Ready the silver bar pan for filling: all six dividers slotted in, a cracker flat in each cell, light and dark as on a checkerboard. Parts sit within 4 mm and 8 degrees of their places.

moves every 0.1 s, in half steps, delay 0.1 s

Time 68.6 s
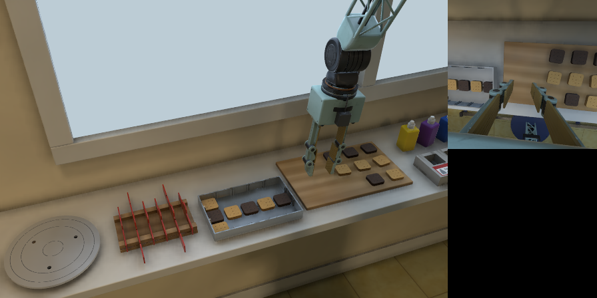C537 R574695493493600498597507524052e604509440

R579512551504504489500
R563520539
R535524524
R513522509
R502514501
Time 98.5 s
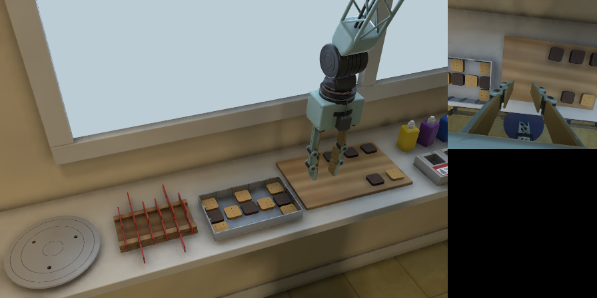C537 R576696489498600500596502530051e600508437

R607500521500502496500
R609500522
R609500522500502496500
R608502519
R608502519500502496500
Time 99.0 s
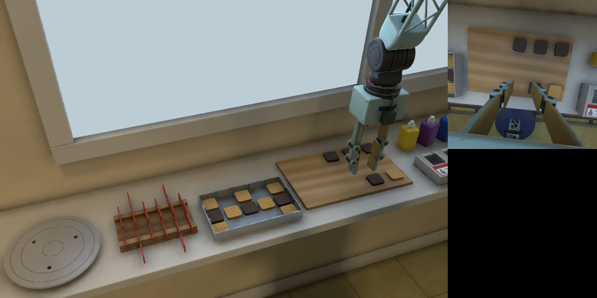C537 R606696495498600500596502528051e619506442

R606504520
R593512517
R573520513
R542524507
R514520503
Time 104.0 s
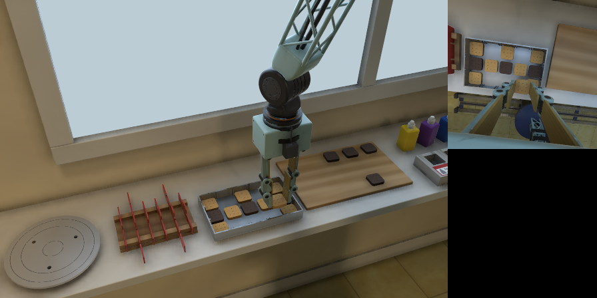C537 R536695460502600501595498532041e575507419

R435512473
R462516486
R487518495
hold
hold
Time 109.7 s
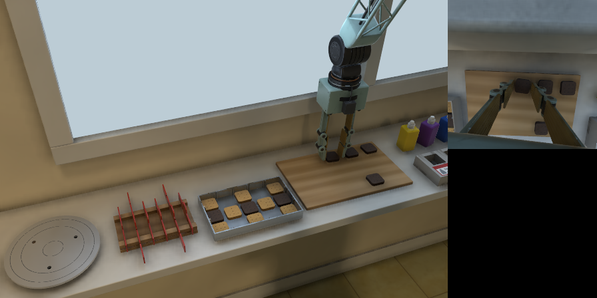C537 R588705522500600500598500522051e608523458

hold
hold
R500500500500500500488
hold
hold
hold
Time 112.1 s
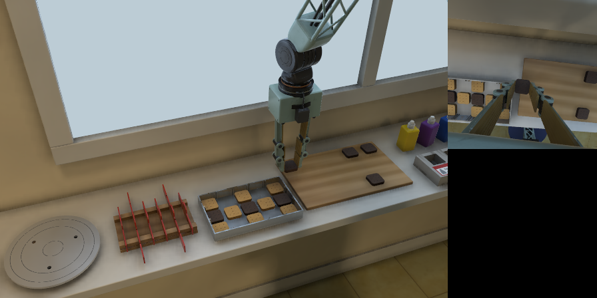C537 R548695496501600501596498529041e586515438

R415504444498496504500
R425506449
R442510461498498504500
R467514477
R486518492
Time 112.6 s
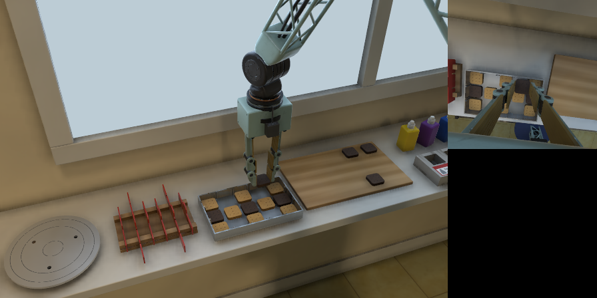C537 R528697483501600501595499532041e572516430

hold
hold
R502498501
hold
R500502500
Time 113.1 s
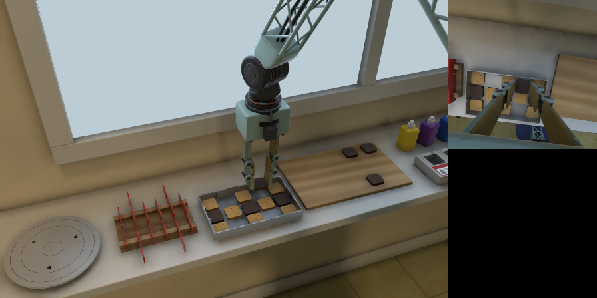C537 R528699482500600500595500532041e571517431

R502508501
R502518501
R502524501
R501526498500498500500
R501522498
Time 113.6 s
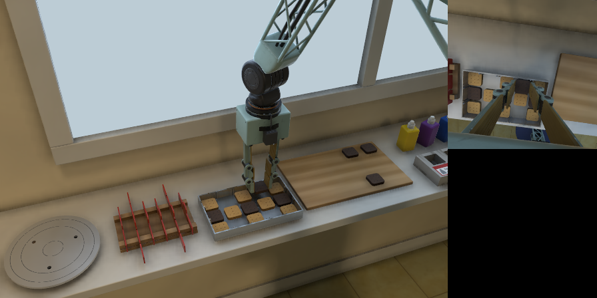C537 R528703483500600500595500532041e570519432

R500514500
R500506500
hold
hold
hold
R500498500
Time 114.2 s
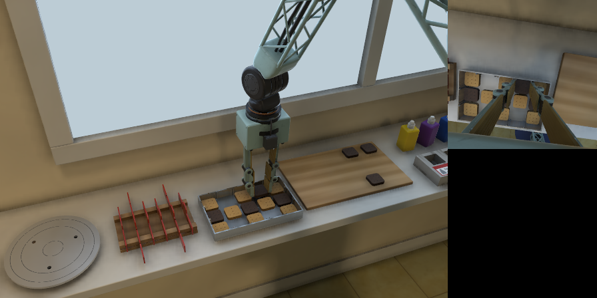C537 R528705482500600500594500533041e569521434

R500498500500500500505
hold
hold
hold
hold
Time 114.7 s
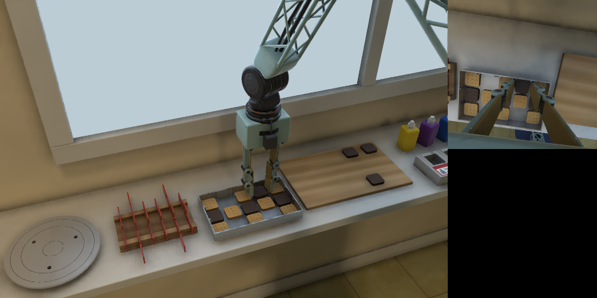C537 R528705482500600500594500533046e569521434

hold
R500486500
R503474499500500500505
R513464501
R527464506
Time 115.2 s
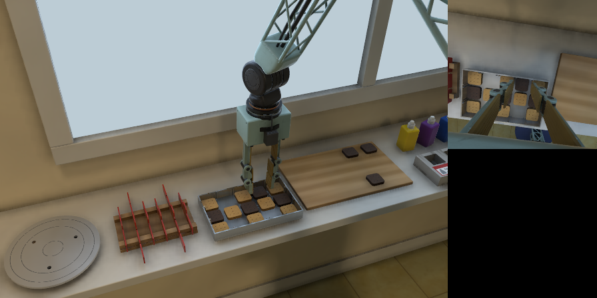C537 R528701482499600500594500533051e570519432

R554470509
R581482511498502499500
R596494512
R600498514
R602500513
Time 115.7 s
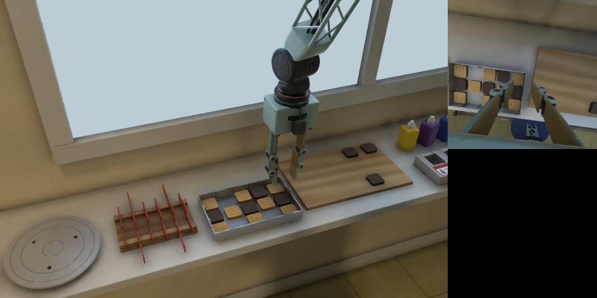C537 R548696485499600500595501532051e582512432

R602500513499502497500
R601498512
R602500513
R602502513500502496500
R601502515
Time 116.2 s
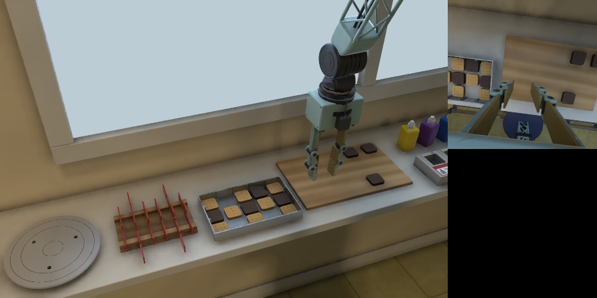C537 R576696489498600500595502531051e599508437

R601500515
R601500515
R601502512
R598504513500502496500
R585510512
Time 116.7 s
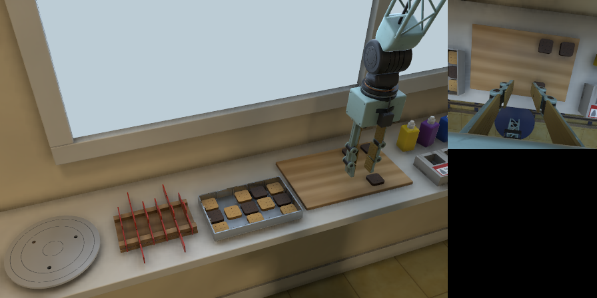C537 R604696492498600500595502530051e617506441

R563518510
R534522505
R511520501
R500512500
hold
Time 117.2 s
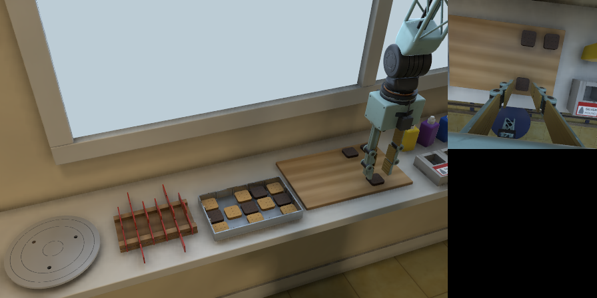C537 R615700494499600500595501530051e625508446

hold
R500506500
R500514500
R500520500
R500520500
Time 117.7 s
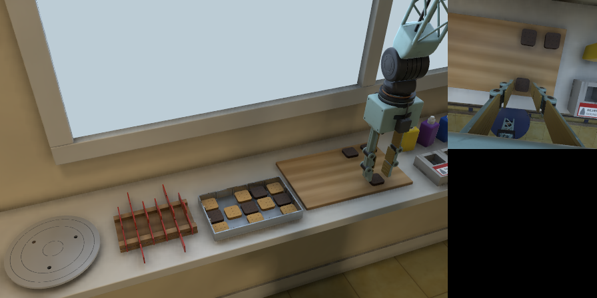C537 R615703494500600500595500530051e624510447

R500514500
R500508500
R500504500
hold
R500500500500500500488
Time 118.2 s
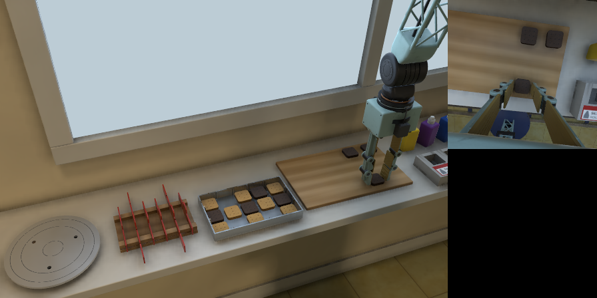C537 R615705494500600500595500530051e624512450

hold
hold
hold
hold
hold
R500486500500500500497
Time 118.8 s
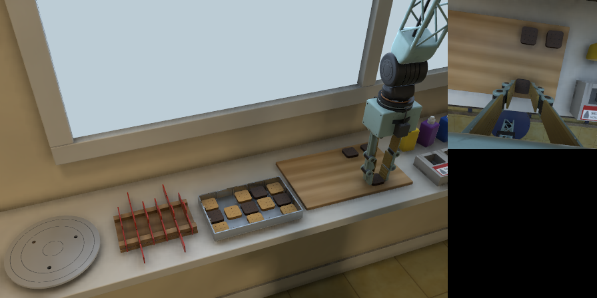C537 R615705494500600500595500530041e624512450

R496470498
R478456490
R453454481
R429468467
R410484460500498500500
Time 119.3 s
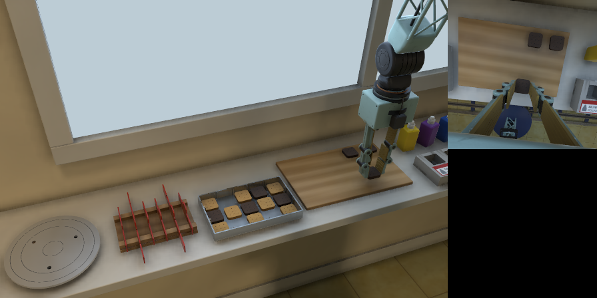C537 R608696491500600500595500530041e621506442

R400496458
R401498456
R401500456
R401502456498498504500
R399502455
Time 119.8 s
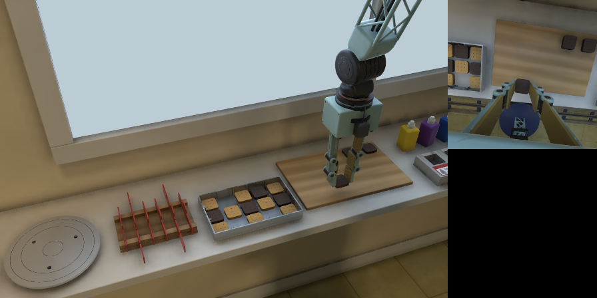C537 R581695479502600501595498531041e603504433

R399500455
R399500455
R401500456498498504500
R400502458
R402504457
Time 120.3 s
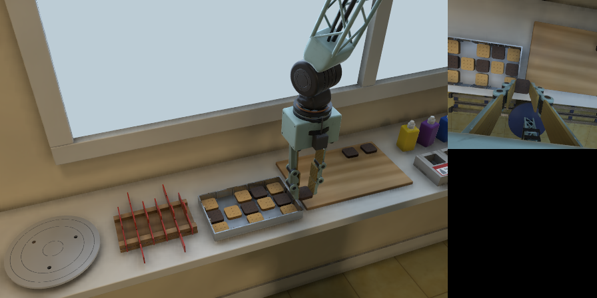C537 R554695467502600501595498532041e586505424

R414508461
R431512468
R460516482
R482516495
R497510501
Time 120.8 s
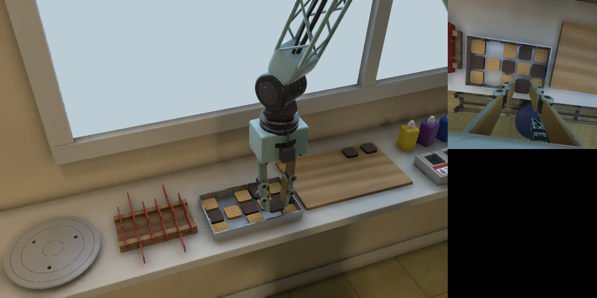C537 R536698459502600501595498532041e572508419

R500504500
R500502500
hold
R500500500499498502500
hold
